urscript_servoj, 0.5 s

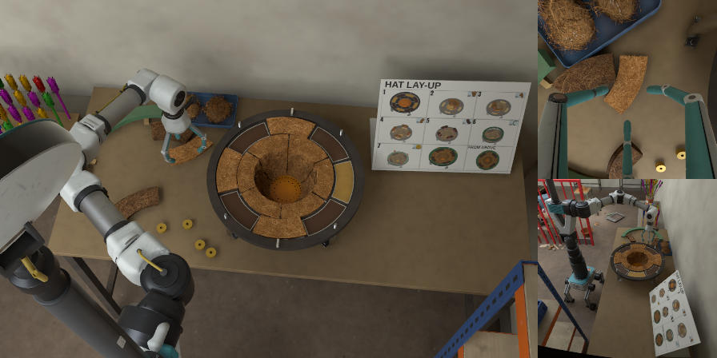R joints 95 24 102 80 -93 -78 124, 266 -723 52, 1 0 -100, -67 74 -1, 84, tips 0 -48 200, 42 24 199, -42 24 200. Torso joints 311. Base. Camera -336 156 1748, 17 -44 -88, -95 -31 -2
servoj([1.6632, 0.4219, 1.7771, 1.4039, -1.6192, -1.3569, 2.1575])
rq_move(133)
set_thumb([0.000, -0.048, 0.200])
set_index([0.042, 0.024, 0.199])
set_middle([-0.042, 0.024, 0.200])
set_torso([0.311])
set_base([0.000, 0.000, 0.0000])

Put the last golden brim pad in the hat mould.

servoj([1.6160, 0.4245, 1.8166, 1.3848, -1.5931, -1.3270, 2.1590])
set_thumb([0.000, -0.047, 0.200])
set_base([0.000, 0.000, -0.0002])
